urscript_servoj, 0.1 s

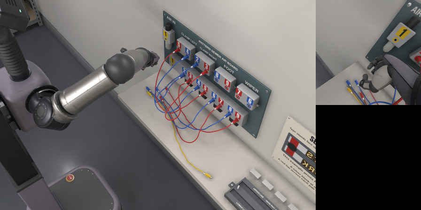R joints 130 25 33 104 86 14 -104, 543 -15 181, -6 30 -95, 98 22 0, 9, tips 14 24 90, 14 55 92, 5 36 62, -9 34 55. Torso joints 774. Base. Camera -62 -953 1269, 36 52 -77, 80 -60 -4
servoj([2.2687, 0.4288, 0.5716, 1.8205, 1.5007, 0.2465, -1.8130])
rq_move(227)
set_thumb([0.014, 0.024, 0.090])
set_index([0.014, 0.055, 0.092])
set_middle([0.005, 0.036, 0.062])
set_ring([-0.009, 0.034, 0.055])
set_torso([0.774])
set_base([0.000, 0.000, 0.0000])

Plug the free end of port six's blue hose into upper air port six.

servoj([2.0509, 0.4664, 0.6363, 1.7605, 1.0676, 0.2690, -1.5140])
set_thumb([0.013, 0.024, 0.090])
set_ring([-0.009, 0.034, 0.054])
